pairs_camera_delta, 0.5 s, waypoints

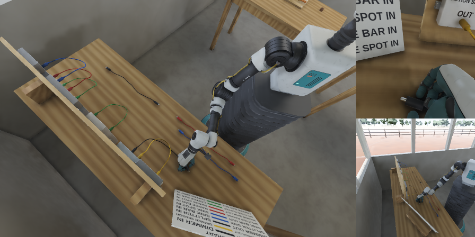R 52 292 987, 12 71 70, -87 41 -27, 12, tips 18 28 106, 17 67 107, 7 44 74, -10 40 66, -21 39 60. Base. Camera 1009, 11 -38 -92

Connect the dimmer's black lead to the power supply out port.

position x=+0 y=+0 z=+2 rotation rx=+0.2 ry=+0.1 rz=+0.1 grip=-8 thumb thumb_x=+0 thumb_y=+5 thumb_z=+0 index index_x=+1 index_y=-7 index_z=+1 middle middle_x=+0 middle_y=+0 middle_z=+0 ring ring_x=+0 ring_y=+0 ring_z=-1 little little_x=+0 little_y=+0 little_z=+0 | base forward=+0 left=+0 turn_left=+0.0
